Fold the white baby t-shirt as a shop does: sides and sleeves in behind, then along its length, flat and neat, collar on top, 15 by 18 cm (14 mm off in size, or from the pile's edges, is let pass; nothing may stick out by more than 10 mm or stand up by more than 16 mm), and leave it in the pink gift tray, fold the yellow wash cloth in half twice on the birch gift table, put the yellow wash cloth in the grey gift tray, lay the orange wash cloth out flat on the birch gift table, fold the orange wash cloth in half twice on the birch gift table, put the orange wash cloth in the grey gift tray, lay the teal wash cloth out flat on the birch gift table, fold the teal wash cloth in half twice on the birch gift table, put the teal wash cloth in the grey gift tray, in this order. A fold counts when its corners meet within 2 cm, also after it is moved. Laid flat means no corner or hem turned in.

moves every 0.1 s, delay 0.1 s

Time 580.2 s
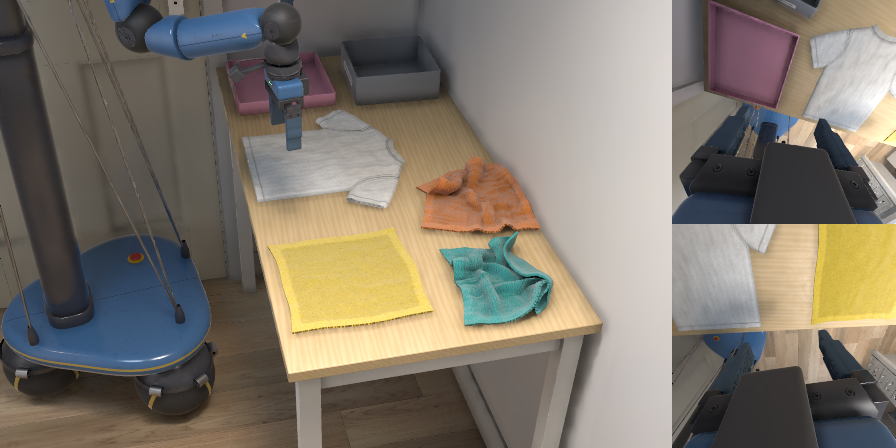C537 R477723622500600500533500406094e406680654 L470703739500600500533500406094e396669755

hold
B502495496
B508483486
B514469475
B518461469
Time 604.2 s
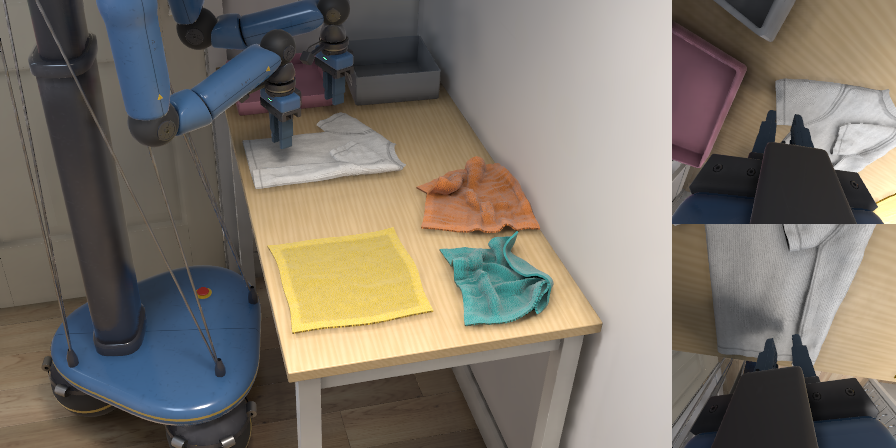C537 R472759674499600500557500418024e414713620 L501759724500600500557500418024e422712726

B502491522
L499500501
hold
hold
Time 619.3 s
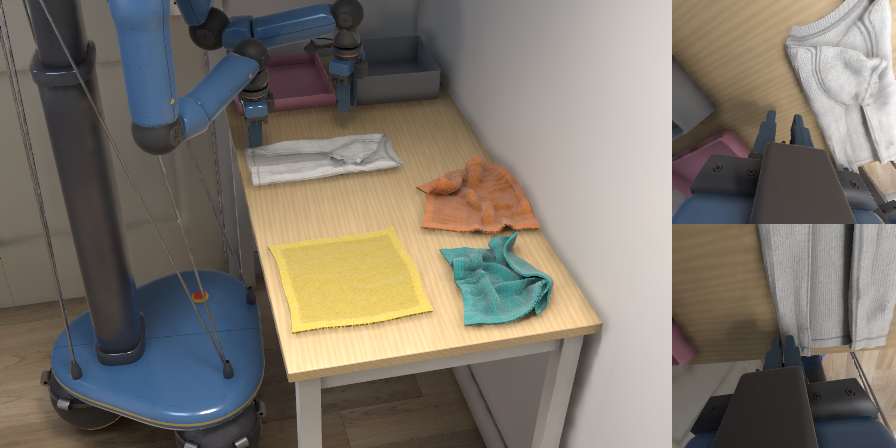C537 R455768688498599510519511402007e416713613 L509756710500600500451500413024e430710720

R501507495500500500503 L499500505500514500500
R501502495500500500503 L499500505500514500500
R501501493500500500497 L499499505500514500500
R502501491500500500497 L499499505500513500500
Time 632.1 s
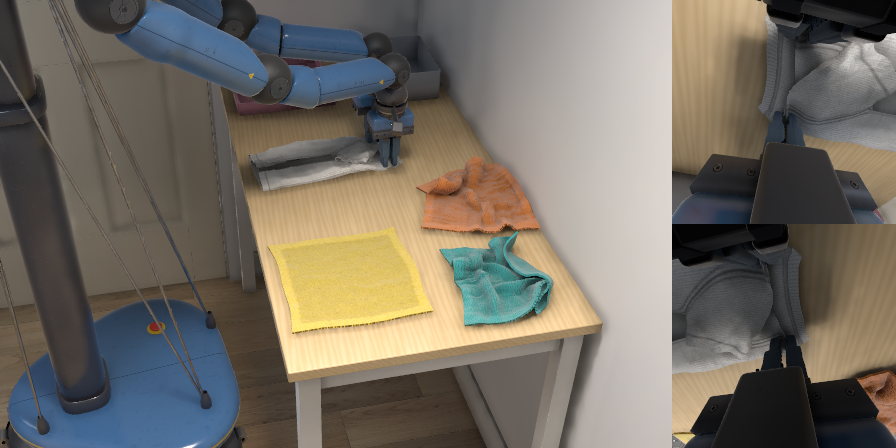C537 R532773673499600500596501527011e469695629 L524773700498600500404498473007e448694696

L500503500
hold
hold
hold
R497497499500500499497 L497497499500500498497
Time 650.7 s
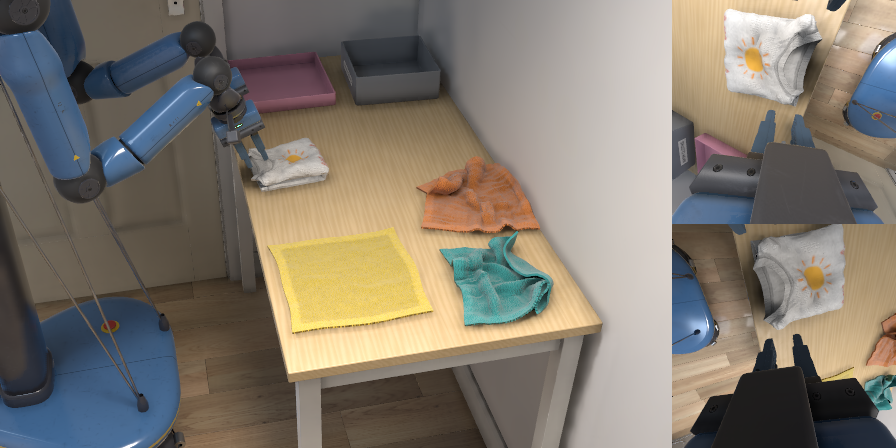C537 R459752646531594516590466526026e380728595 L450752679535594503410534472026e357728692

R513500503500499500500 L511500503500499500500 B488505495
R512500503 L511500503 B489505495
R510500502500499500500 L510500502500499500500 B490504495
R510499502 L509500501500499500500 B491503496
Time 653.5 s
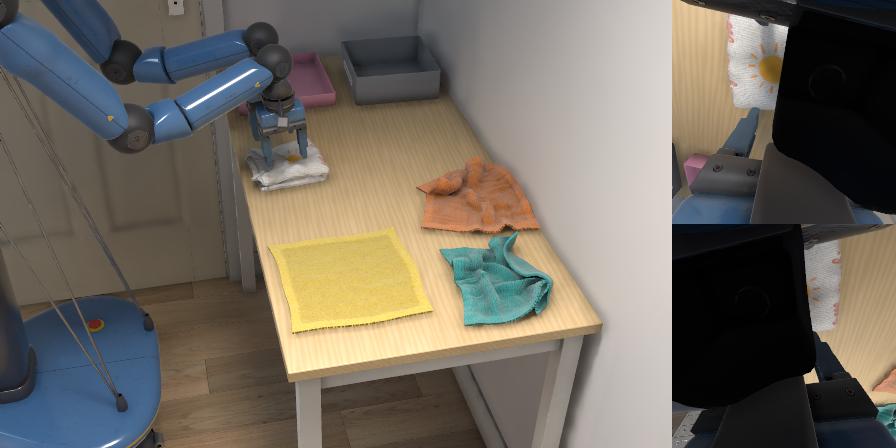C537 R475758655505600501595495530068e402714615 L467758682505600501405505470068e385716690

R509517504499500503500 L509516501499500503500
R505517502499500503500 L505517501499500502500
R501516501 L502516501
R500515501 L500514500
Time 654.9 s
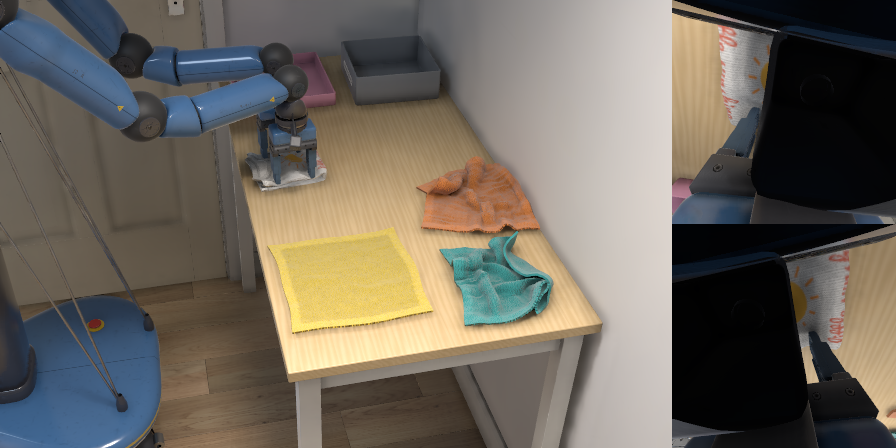C537 R478771656500600500596500529068e408709617 L470771683500600500404500471068e390712690

R490500498500502500500 L493500498500502500500
R489500497500502500500 L491500498500502500500
R489500497500502500500 L490500498500502500500
R488501497500503500500 L490500498500503500500
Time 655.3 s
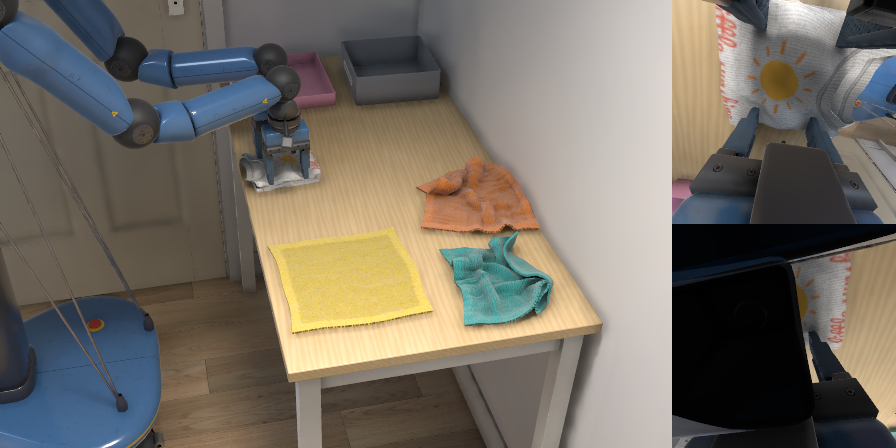C537 R474770655500600500596500527068e405712616 L467770682501600500404501474068e387714690

R488500497500503500500 L490501498500503501500
R488500497500503501500 L491500498500502501500
R488500498 L490500498500502500500
R489501498500502500500 L491500498500503500500
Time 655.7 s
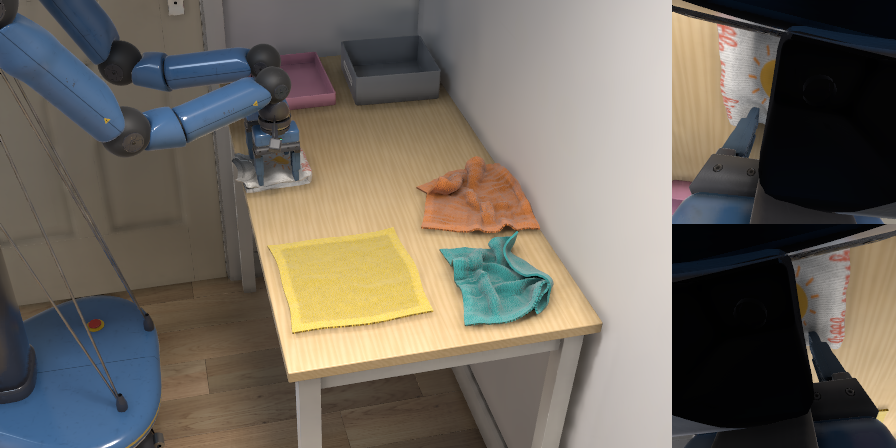C537 R468770654500600500597500522068e399716614 L462770681500600500403500478068e382717690

R490500498500502500500 L492500498
R492500498500502500500 L494501498500501500500
R495500499 L496500499500501500500
hold
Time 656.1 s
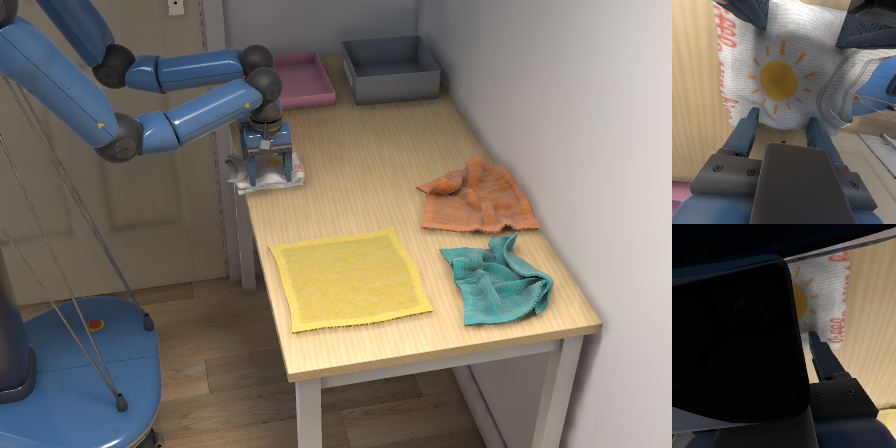C537 R465770653500600500598499520068e396717612 L459770681500600500402500480068e380718690

hold
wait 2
R499500500
hold
R500498500 L500498500
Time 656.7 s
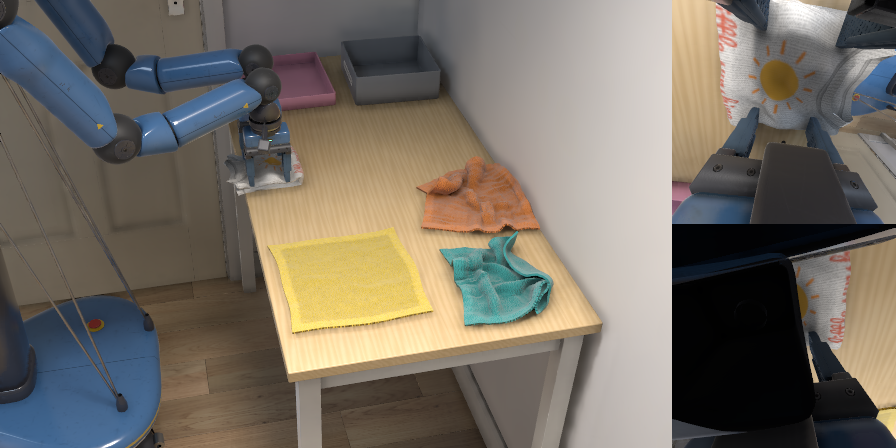C537 R464770653500600500598500520068e396718612 L459770681500600500402500480068e380718690

R500493500 L500493500
R500488500 L500488500
R500483500 L500483500
R499482500500500498500 L499483500500501498500
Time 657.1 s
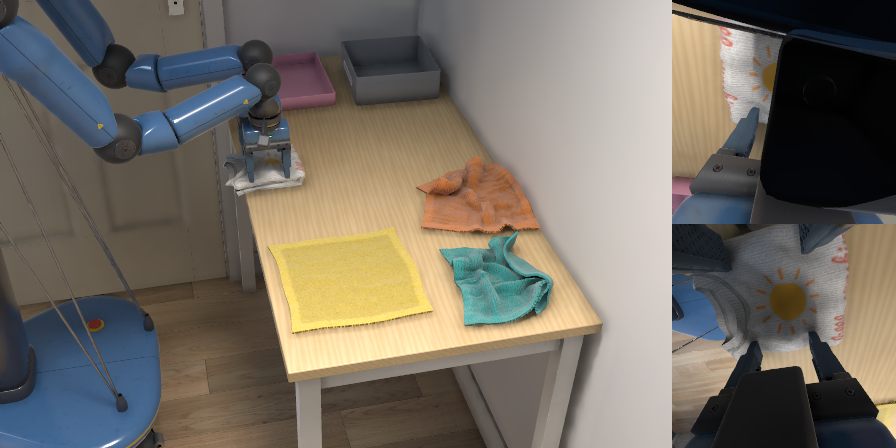C537 R465766653500600500598500520068e396717612 L459766681500600500402500480068e380718690

R498485499501500494500 L499485499501501493500
R497488499502499490500 L496488499502501490500
R495489498503499487500 L494489499503501488500
R492491498503499486500 L492490499503501486500
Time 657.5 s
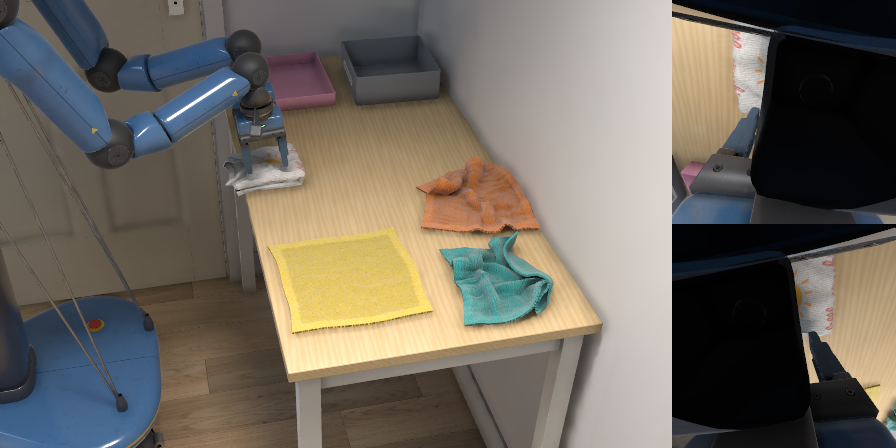C537 R464760653511599502597488520068e392720611 L458761681511599502402511482068e376720690

R490492498503499486500 L490492498502501486500
R489492497503499487500 L489493498502501486500
R488493497503498487500 L488493499503501486500
R487494497503498486500 L487494498503501487500
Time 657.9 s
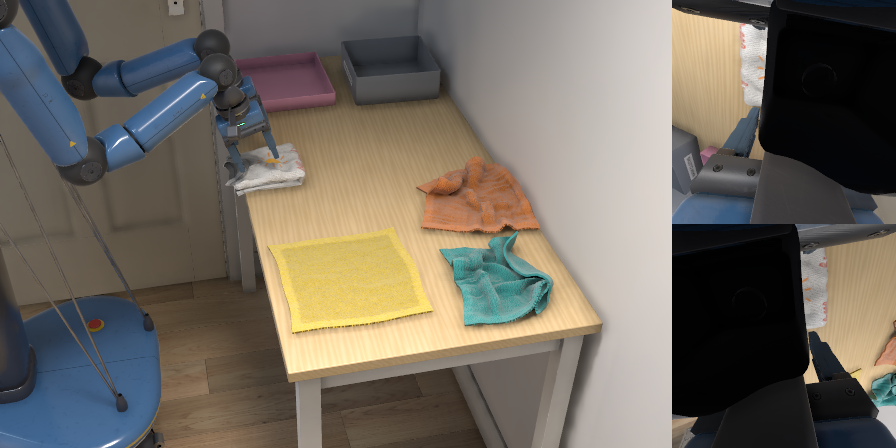C537 R459757652532595507592468521068e380725605 L454757680533594505407533484068e362726691

R487496497504499486500 L486496497502501487500
R487497497504499487500 L486497497502501486500
R487498497503499487500 L487498498503501486500
R487499497503499486500 L487499498503501486500
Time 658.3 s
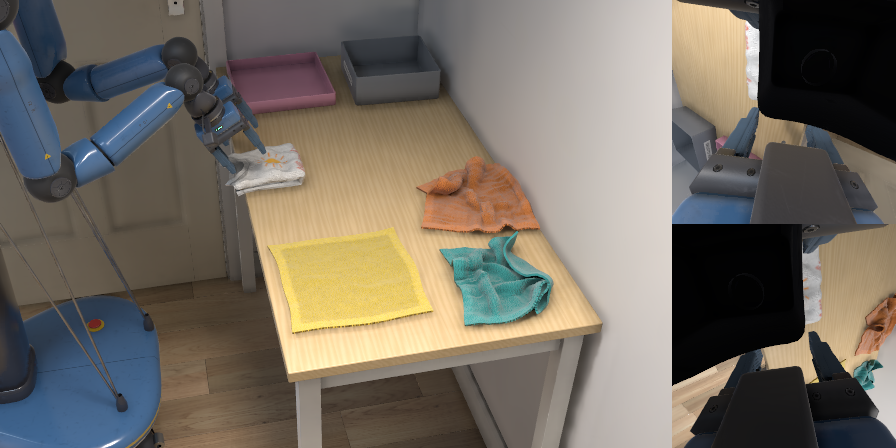C537 R453755650552584513582446520068e363729594 L447755679554584508417554487068e342729694

R487500497504499486500 L487501497502501486500
R486502497504499486500 L486502497501501486500
R485503497504499486500 L485502497502501486500
R484503497504500487500 L484503496502501486500
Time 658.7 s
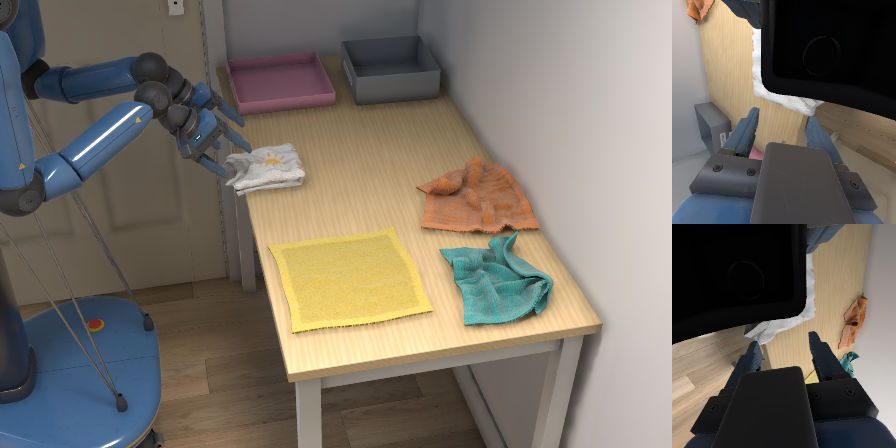C537 R447755649567572518570431518068e354729585 L442755678568572509428569490068e330729698

R484504497504500487500 L484505496502501486500
R484505497504499486500 L485506497502501486500
R485506497503499486500 L485506497502501486500
R486507498503499487500 L486506497502501486500
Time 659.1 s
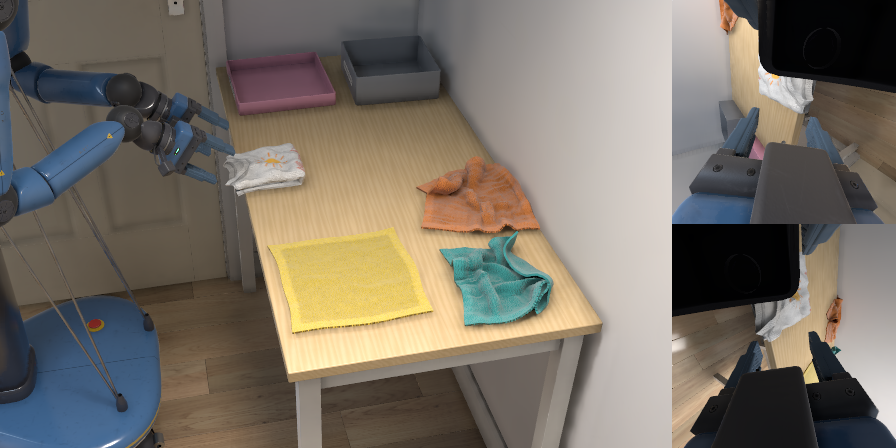C537 R440757648580556522554417514068e345727573 L435757676582556510445583493068e317726706

R487508498504499487500 L487507497502501486500
R489509498504499486500 L489508497502500486500
R491509499504499486500 L492509497501500486500
R494511500504500487500 L494511498501501487500
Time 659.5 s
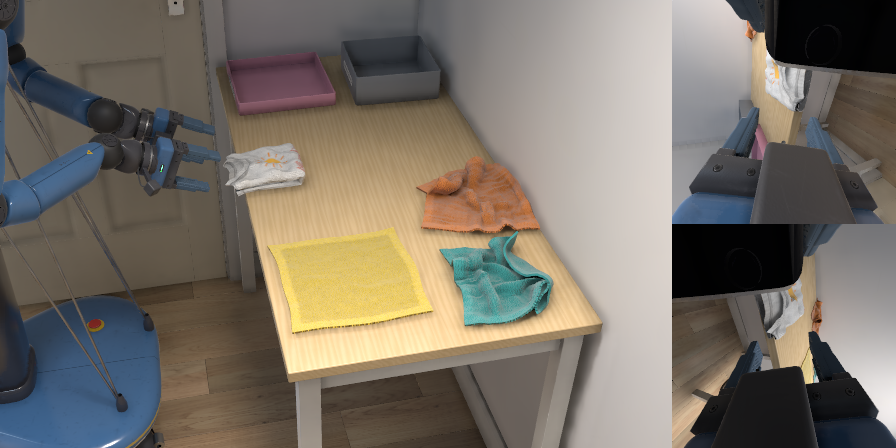C537 R435761647589537526535407510068e343724565 L429761675592537511463593496068e311723713

R495513500504500489500 L495513499502500488500
R496512500503500490500 L497513498501500489500
R498510500502500492500 L499510498500500492500
R499506501502500496500 L499506499500500495500
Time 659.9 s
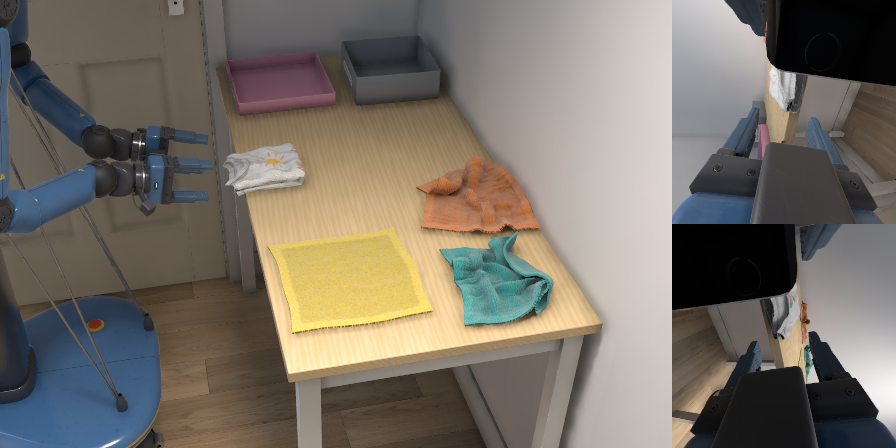C537 R433766647594520527519402506068e346724564 L428766674597520511480598498068e314724715

hold
hold
R500500499500500500500
hold
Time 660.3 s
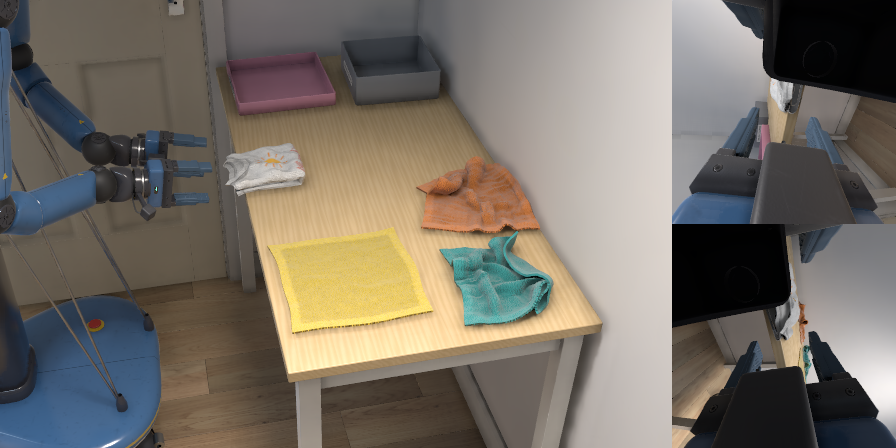C537 R433767647595518528517402505068e347725565 L427767674598517511483599498068e315724715

hold
R502501500500499499496 L502501499500501500496
R505502501 L505503498
R507503502500498499500 L507505498500502499500
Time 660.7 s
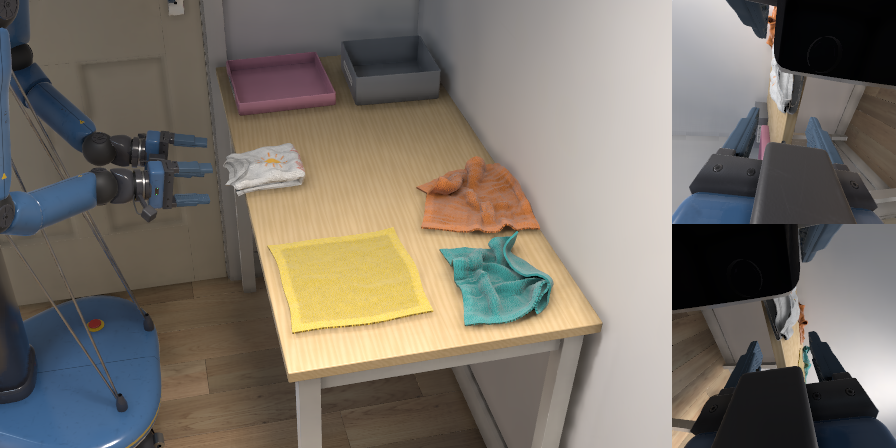C537 R433768647594517528516401505068e346725565 L428768673598517510483599498068e315724715

R509505501501497499500 L509505497500503498500
R511505502501496498496 L511505497500503498496
R512504503500497498500 L513505499501503498500
R512504503500498499496 L513504500501503499496
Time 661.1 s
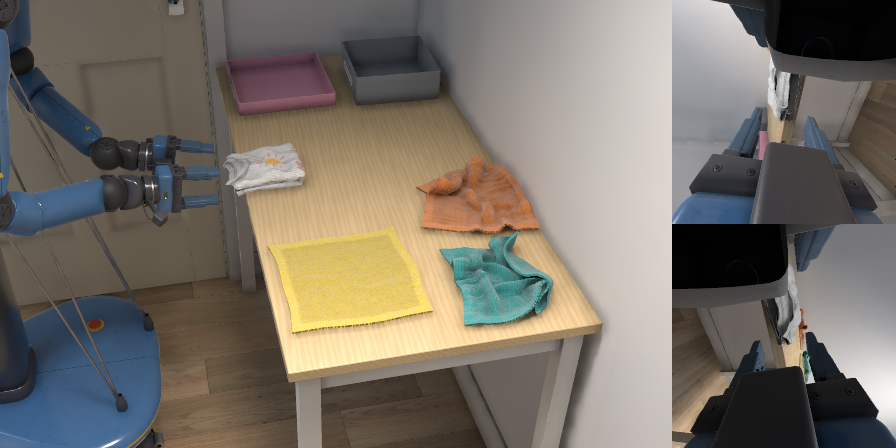C537 R438770648593514533514401505060e345725568 L432770672599515506486599499060e316725711

R512503503 L513503500
R512502503500499500496 L512502501500500500496
R511501502 L511501502
R508501502 L509500502
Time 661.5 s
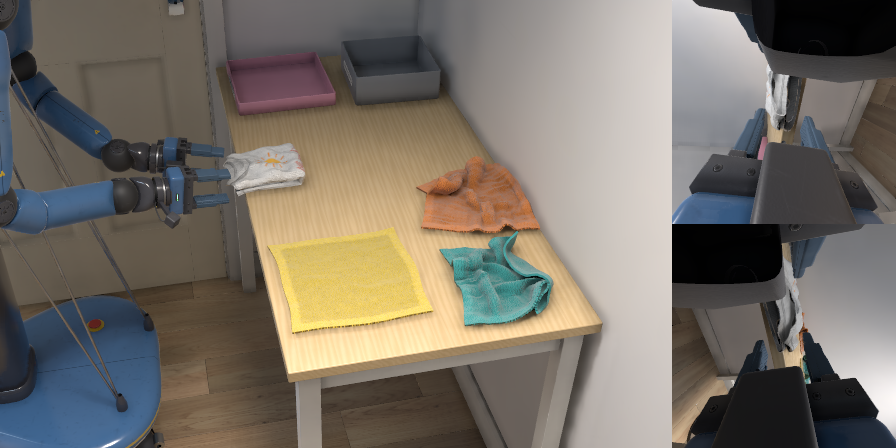C537 R443771649593514534513401505052e345726572 L438771673599514504486599500052e319726707

R506499502 L506500501
R503499501 L503500500
hold
R500500500500500500497 L500500500500500500497
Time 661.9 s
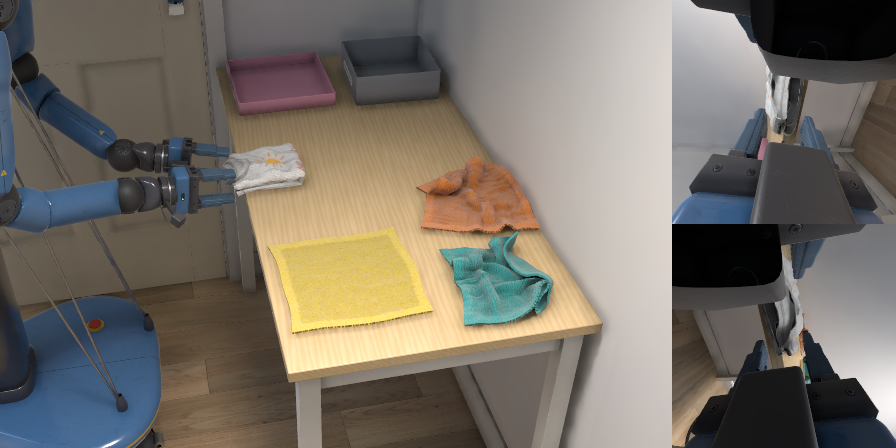C537 R445771650593514535513401505052e346727574 L440772673599514504486599500052e320727705

R500500500500500500497
hold
hold
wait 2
R500499500500500500497 L500499500500500500497
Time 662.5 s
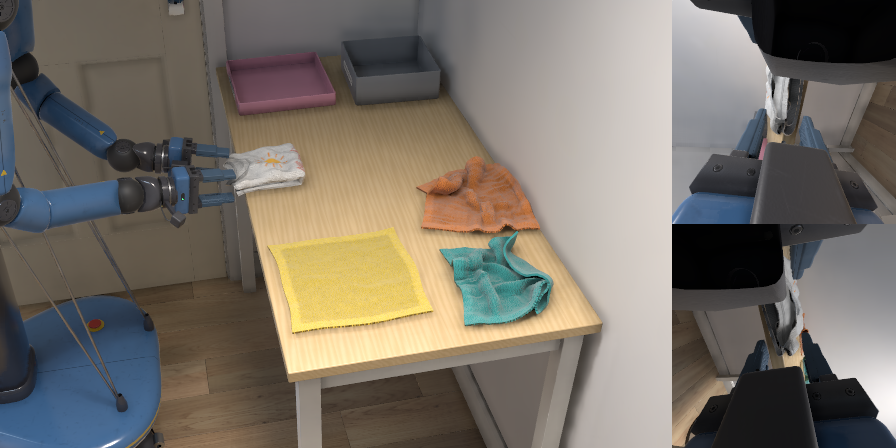C537 R445771650593514534513401505049e346727574 L440772673599514504486599500049e320727705

hold
R500499500500500500497 L500499500500500500497
hold
R500500500500500500497 L500500500500500500497
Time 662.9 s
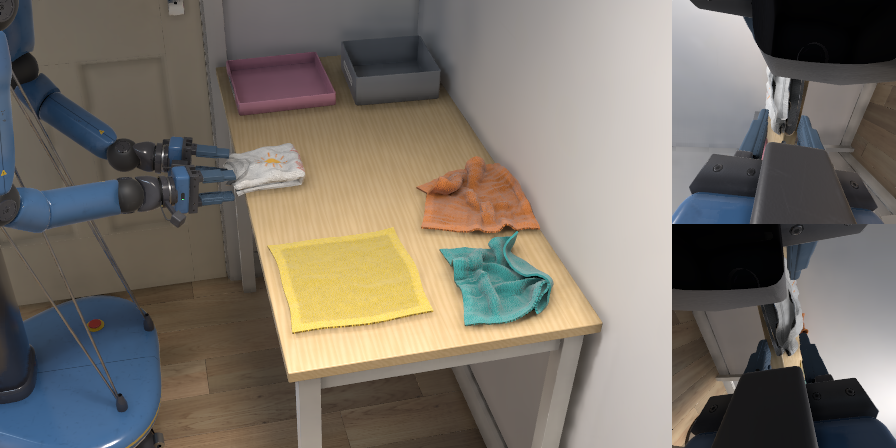C537 R445771650593514535513401505043e346727574 L440771673599514504486599500043e320727705

hold
R500500500500500500497 L500500500500500500497
hold
R500500500500500500497 L500500500500500500497
